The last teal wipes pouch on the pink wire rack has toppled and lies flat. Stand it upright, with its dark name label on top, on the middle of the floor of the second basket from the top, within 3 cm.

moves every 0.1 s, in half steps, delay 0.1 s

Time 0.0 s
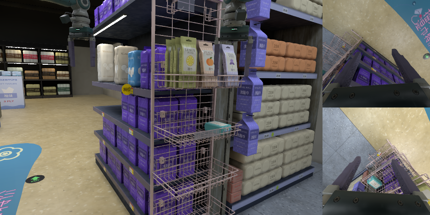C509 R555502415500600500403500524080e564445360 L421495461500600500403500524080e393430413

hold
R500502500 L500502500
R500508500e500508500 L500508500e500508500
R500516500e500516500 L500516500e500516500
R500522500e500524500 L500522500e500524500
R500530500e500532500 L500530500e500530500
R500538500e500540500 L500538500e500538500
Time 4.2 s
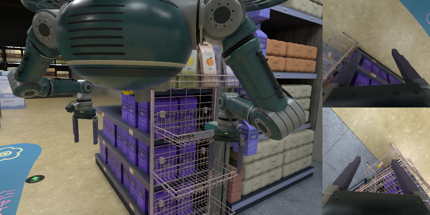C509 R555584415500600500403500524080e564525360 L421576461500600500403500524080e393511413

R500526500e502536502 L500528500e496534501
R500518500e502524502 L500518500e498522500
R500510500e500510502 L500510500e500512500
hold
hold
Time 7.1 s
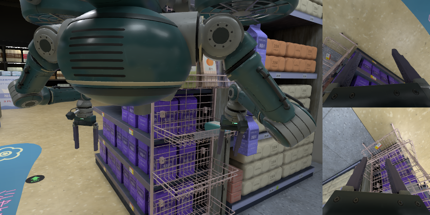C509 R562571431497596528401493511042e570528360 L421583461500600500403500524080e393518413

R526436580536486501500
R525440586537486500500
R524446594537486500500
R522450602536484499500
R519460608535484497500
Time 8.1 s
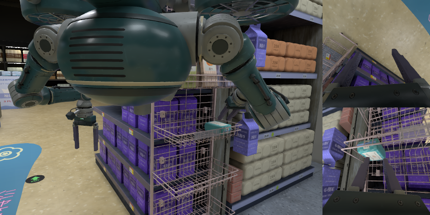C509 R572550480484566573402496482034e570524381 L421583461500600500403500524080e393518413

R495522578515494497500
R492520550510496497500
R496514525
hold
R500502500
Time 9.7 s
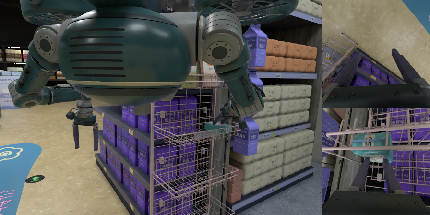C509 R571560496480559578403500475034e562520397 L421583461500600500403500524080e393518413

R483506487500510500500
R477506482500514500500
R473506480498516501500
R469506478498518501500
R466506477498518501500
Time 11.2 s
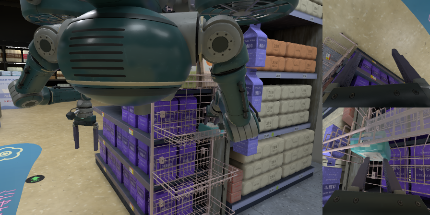C509 R559557486501559581400500501034e554534384 L421583461500600500403500524080e393518413

R508490474489470498540
R509498471486468498538
R506498471487468499500
R507500475489472498500
R506498481492480499500
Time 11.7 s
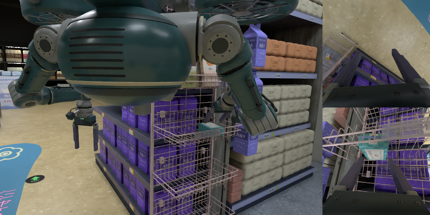C509 R561554480484567573402501478069e565528382 L421583461500600500403500524080e393518413

R503500490494488499500
R500500497498496501500
hold
hold
R501504504
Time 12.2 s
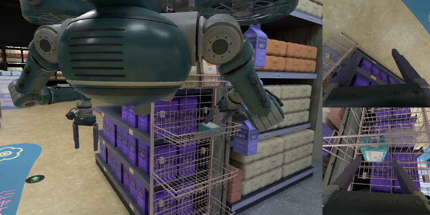C509 R561554477477569568405500469080e567526383 L421583461500600500403500524080e393518413

R504508512500498500500
R504516522
R501524529500498500500
R495534534
R489538535
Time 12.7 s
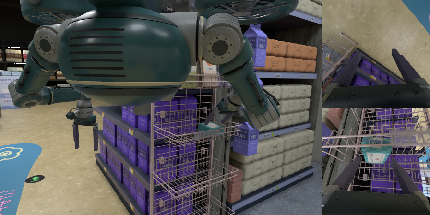C509 R562557481476569568405500467080e566525386 L421583461500600500403500524080e393518413

R487540534
R489538533
R493530527
R494522522
R495512511
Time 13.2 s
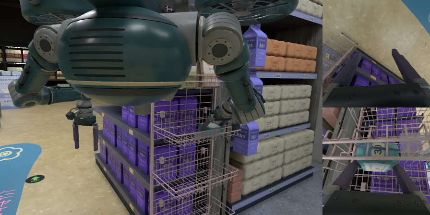C509 R559566489476569568406500467080e561524394 L421583461500600500403500524080e393518413

hold
hold
R500500500500500500474
hold
hold
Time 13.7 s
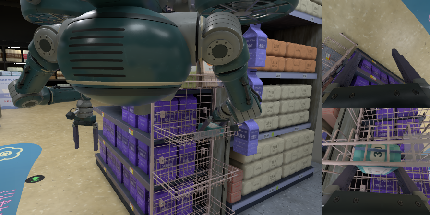C509 R559568490476569568406500467080e559523396 L421583461500600500403500524080e393518413

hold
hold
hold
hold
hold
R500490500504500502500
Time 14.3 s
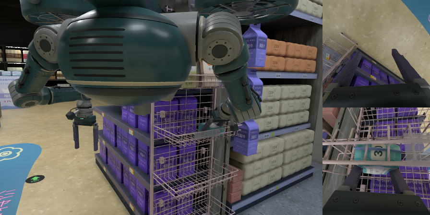C509 R559568490476569568406500467056e559523396 L421583461500600500403500524080e393518413

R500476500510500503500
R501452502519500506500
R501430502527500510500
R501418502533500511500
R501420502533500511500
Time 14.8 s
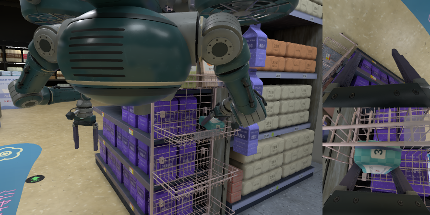C509 R559557491473558577406500467066e561525391 L421583461500600500403500524080e393518413

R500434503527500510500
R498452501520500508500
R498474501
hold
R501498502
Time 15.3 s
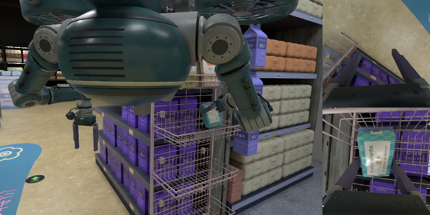C509 R559545491471542586405500468073e562528386 L421583461500600500403500524080e393518413

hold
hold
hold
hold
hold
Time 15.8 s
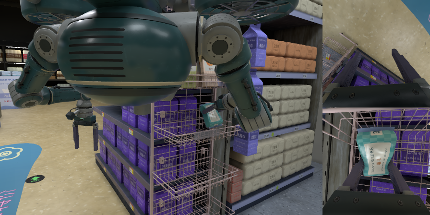C509 R559545491471542586405500468055e562528386 L421583461500600500403500524080e393518413

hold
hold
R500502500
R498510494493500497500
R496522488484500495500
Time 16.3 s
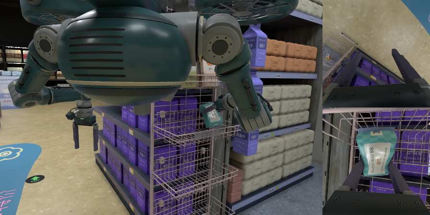C509 R559546491471542586405500468055e562528386 L421583461500600500403500524080e393518413

R496534481474500492500
R496542481470498489500
R496544488470498489500
R494540499474500492500
R493532510481500494500
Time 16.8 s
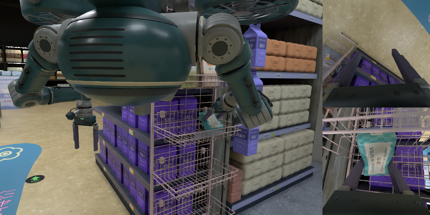C509 R558555487474562574406500467055e563526388 L421583460500600500403500524080e393518413

R493528515488500497500
R495524516493500497500
R493520515496500498500
R495520514
R495522511
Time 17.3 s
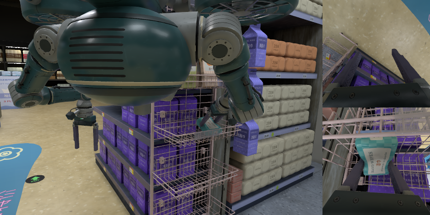C509 R556561491476569568406500467055e561523395 L421583461500600500403500524080e393518413

R497520510
R497516507500500500525
hold
hold
R499502498
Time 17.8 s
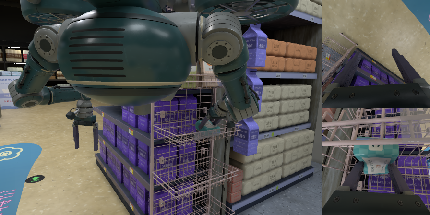C509 R555564493476569568406500467055e559523397 L421583461500600500403500524080e393518413

hold
hold
hold
hold
hold
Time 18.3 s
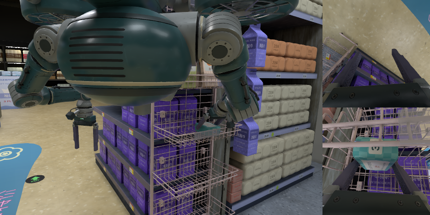C509 R555565493476569568406500467080e559523397 L421583461500600500403500524080e393518413

hold
hold
hold
R502506499499498498500
R503512500499496498500
R501516502500494500500
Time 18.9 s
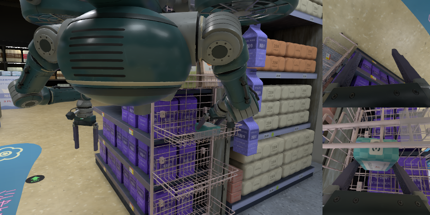C509 R555566492476570568406500466080e559523397 L421583461500600500403500524080e393518413

R500514500500496500500
R500508500500498500500
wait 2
R500500500500500500474
hold
R500500500
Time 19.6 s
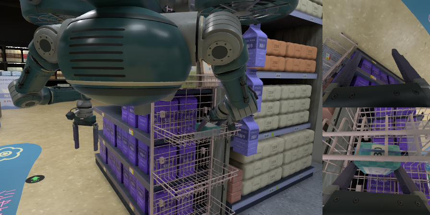C509 R556568493474570567407500464080e558522399 L421583461500600500403500524080e393518413

hold
hold
hold
hold
hold
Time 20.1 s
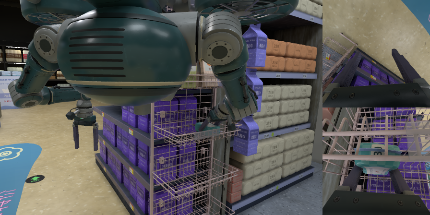C509 R556568493474570567407500464056e558522399 L421583461500600500403500524080e393518413

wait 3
R502490499504500502500
R502476496510500503500
R506452491519500506500
R507432490527498510500
R511418487532498514500
R508418487532500514500
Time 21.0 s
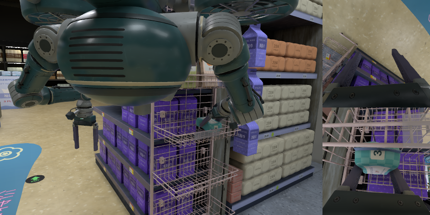C509 R556560491471561574407500463056e561525393 L421583461500600500403500524080e393518413

R506434488525500511500
R504454492517500507500
R503474498511500505500
hold
hold
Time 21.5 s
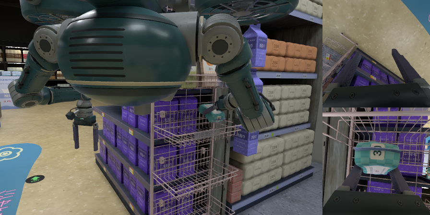C509 R558545489467543584407500464056e563528385 L421583461500600500403500524080e393518413

hold
hold
hold
hold
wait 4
R495496494503496500500 L518492497498500494490
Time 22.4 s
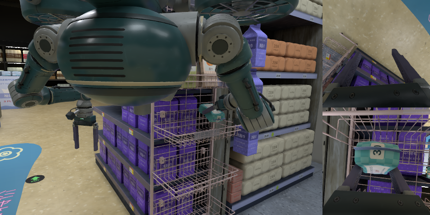C509 R558545489467542584407500463056e563528385 L421583461500600500403500524080e393518413

R487494485504492502500 L537484493497500485500
R477490472507488503500e495514479 L561472488494502475500
R469486463508484504500e497514472 L576464482491502467500
R459484450508478504500e503512466 L588456481487502462500
R456480443504474502500 L592454480487502462500
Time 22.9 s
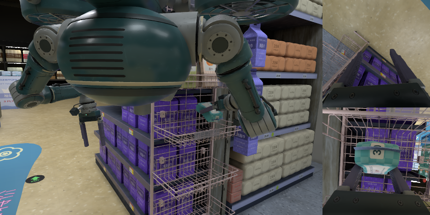C509 R553543483458538583411500455056e563530381 L433577458518598495405519525070e393518413

R455480438501472502500 L595454481489502461500
R457480440499470498500 L594454479489502461500
R458486439496470498500 L591454479488502459500
R461488442495472496500 L590452482489502461500
R462492441494472495500 L590450482488502459500
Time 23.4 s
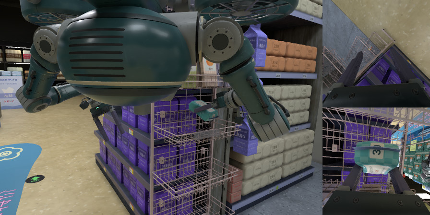C509 R542539468440538570424500435056e566530373 L456565453549586485417551523070e398522415

R463494443494472495500 L590450482489504461500
R465498444494472495500 L589450480489502461500
R466500446495472494500 L589450480489502461500
R466502446494472492500 L588450481486502461500
R466502446494472492500 L589448483488502459500
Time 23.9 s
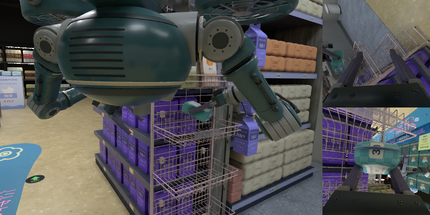C509 R533538454428545553441500420056e570528370 L478553448573564477439577518070e405527416

R464502447495472494500 L589448483489502461500
R465504449495474494500 L586448482490502463500
R466504450495474494500 L585448481489502461500
R471504457496478495500 L580450481489502464500
R477502468498482497500 L564460486491502470500
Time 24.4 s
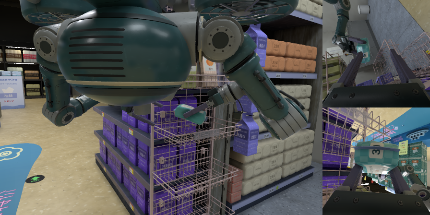C509 R524539441422552534460500408056e572526368 L500540443589534470468594510070e417533416

R484502477499488498500 L546470492495500479500
R489500488 L524484495496500488500
R496498495500498500500
R500498500 L502500499
hold
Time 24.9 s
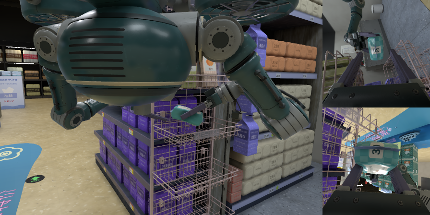C509 R521539437420553528467500406056e572526368 L508534441592521468480598506070e424535415

hold
hold
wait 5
L506500498502498503500
L514498495504498509500
L526500491503496515500
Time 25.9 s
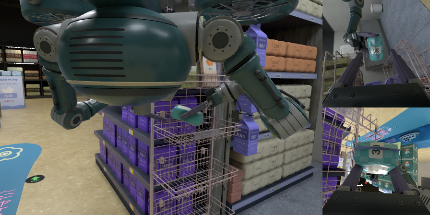C509 R521539437420553528467500406056e572526368 L509535441592523469479597507070e424535415

L536502489503496515500
L544508486501498509500
L545510484
L538512487
L526510491
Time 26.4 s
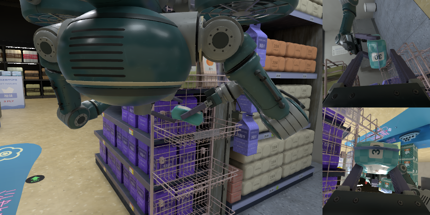C509 R521539437420553528467500406056e572526368 L518536438591530471471595508070e428535416

L512506496
L504502499
hold
L500500500500500500460
L500500500500500500460
L500500500500500500460
hold
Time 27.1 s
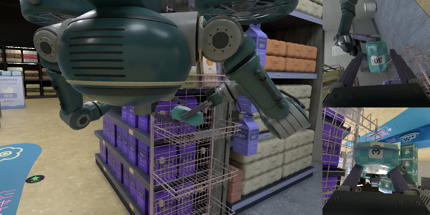C509 R521539437420553528467500406056e572526368 L521537437591530471471595508070e431535415

L500500500500500500462
hold
hold
hold
hold
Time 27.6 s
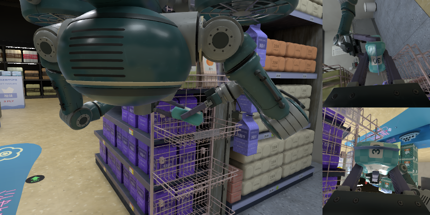C509 R521539437420553528467500406056e572526368 L521537437591530471471595508032e431535415

hold
hold
L500500500500500500497
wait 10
R500500500500500500524
hold
hold
hold
hold
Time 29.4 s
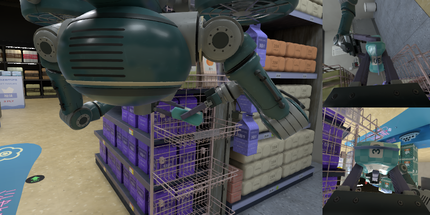C509 R521540437420553528467500406059e572526368 L521537437591530471471595508028e431535415

hold
hold
hold
R506502498501500502500
R516506495502498506500
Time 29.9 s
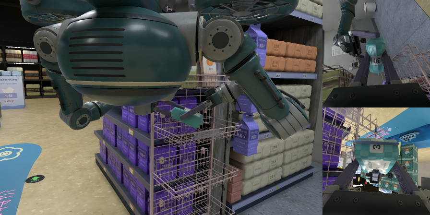C509 R521539437420553528467500406080e572526368 L521537437591531471471595508028e431535415

R533512488503498515500
R552518482506498523500
R564520479508498529500
R565522478509498530500
R558520481507498527500
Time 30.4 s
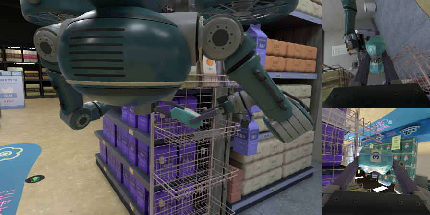C509 R531543434413540529468499405080e571527363 L521537437591531471471595508028e431535415

R544514486505498521500
R527508493504498512494 L501498502518506494500
R512504496 L501498502553518484500
L500500500584528473500
R500500500 L500500500601534466500
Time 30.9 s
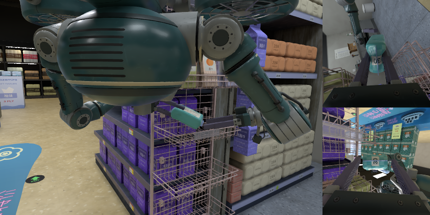C509 R540546431407524529470499405080e571527364 L521537437590531471475594523028e430535416

L500500500607536464500
L498498501610538465500
L498498501610538465500
L500498500607536464500
L500500500583528472500
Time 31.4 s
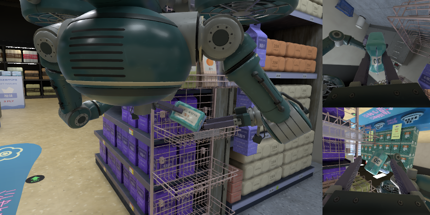C509 R540546431408525529470498405074e571527364 L521537437590531471516540590028e429534417

L500500500545514484500
hold
hold
hold
hold
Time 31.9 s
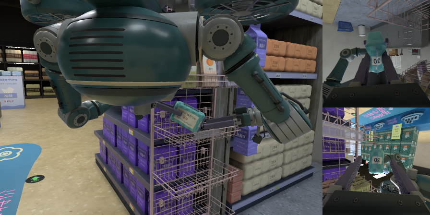C509 R540546431408525529470498405074e571527364 L521537437591531471530501595028e428534417

hold
hold
hold
hold
R482492506500500500496
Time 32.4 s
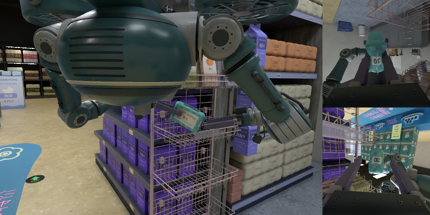C509 R540546431408525529470498405074e571527364 L521537437591531471530501595028e428534417

R462484513501502502500
R438476520502502503500
R426472524504502502500
R435474520504502502500
R458480513
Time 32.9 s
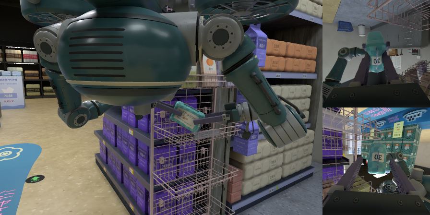C509 R530542434408524530469499405070e568530363 L521537437591531471530501595028e428534417

R480490507
hold
hold
R502502499500500500460
hold
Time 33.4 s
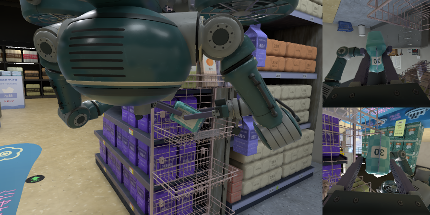C509 R524539436408523531468500405070e566531364 L521537437591531471530501595028e428534417

R500500500
hold
hold
hold
hold
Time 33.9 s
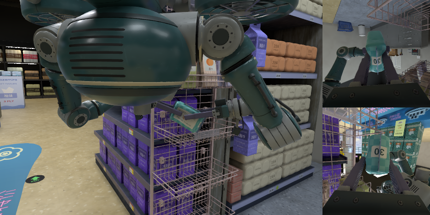C509 R524539436408523531468500405051e566531364 L521537437591531471530501595028e428534417

hold
hold
hold
hold
R500500500500500500497
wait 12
L500500500500502500540
L500500500500502500540
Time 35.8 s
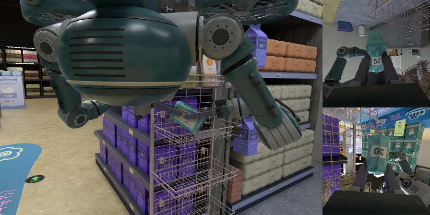C509 R524539436408523531468500405032e566531363 L521537437591531471530501595028e428534417

L500498500500500500540
L500498500500500500540
L500500500500500500540
L500500500500500500530
hold
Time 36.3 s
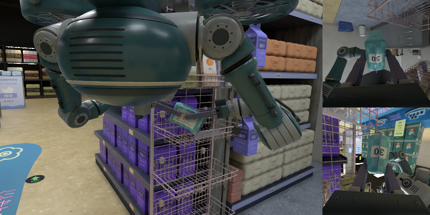C509 R524539436408523531468500405032e566531363 L521537437591531471530501595053e429534417

hold
hold
hold
R503500500500502500500 L494498502
R510502500500504500500 L476492508e490500497
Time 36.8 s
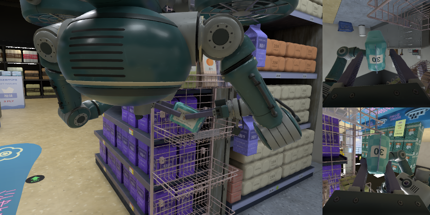C509 R524539436408523531468500405032e566531363 L521537437591531471530501595069e429534417

R517502507497508500500 L452484515
R529498526496516501500 L426476524
R537492547493526500500 L417472528
R539490571492532499500 L424474525
R535492583489536495500 L444480518
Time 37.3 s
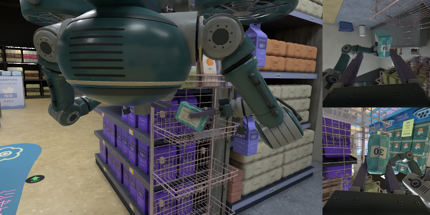C509 R530539442413524542455497411032e567531363 L506532442591531471530501595069e421533417

R531496591488538494500 L471490508
R528502590489538491500
R527512589486536488500
R527524584487534485500
R524538581487532482500
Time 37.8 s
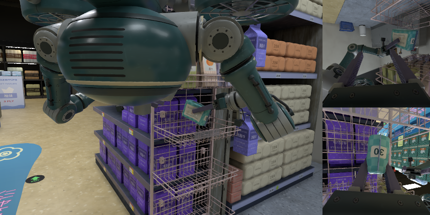C509 R538540464431536563430492429032e567529372 L500530443591531471530501595069e417531418

R521552574486530481500
R520568562485528479500
R516576550486524478500
R511572532490516483500
R505558516495510489500
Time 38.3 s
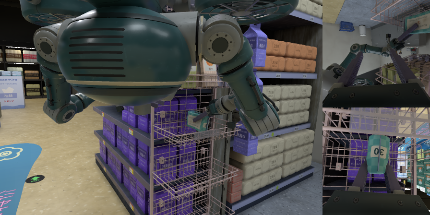C509 R542554480454553571415498447032e564529381 L500530444591531471530501595069e417531418

R502540506496506495500
R501522502498504497500
R500510500
R500504500
hold
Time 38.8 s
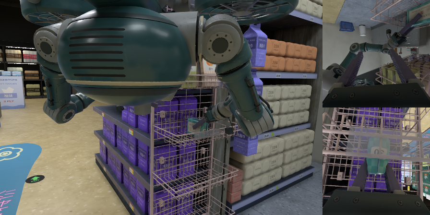C509 R543561481459557571413500450032e562530383 L500530444591531471530501595069e417531418

hold
R500502500500500500540
R500502500500500500540
R500500500500500500540
R499500498500500500533
hold
